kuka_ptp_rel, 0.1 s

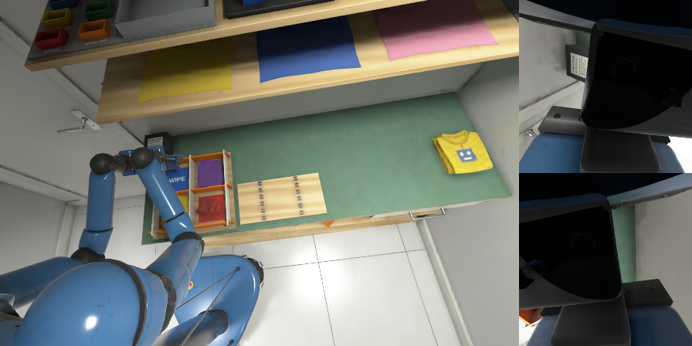R joints -23 17 99 -4 -89 -70, 586 -17 196, 44 11 -89, 89 2 45, 5. L joints -17 14 103 -2 -90 -74, 584 70 196, 45 -10 -89, -89 -1 -45, 10. Torso joints 744. Base. Camera 114 -463 1044, 39 7 -92, -8 -99 -11

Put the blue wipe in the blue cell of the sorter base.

R: PTP_REL {A1 0.49, A2 1.12, A3 -3.13, A4 0.21, A5 2.03, A6 -0.32}
R: GRIP(0.0)
L: PTP_REL {A1 0.34, A2 1.10, A3 -2.99, A4 0.16, A5 1.90, A6 -0.25}
L: GRIP(6.0)
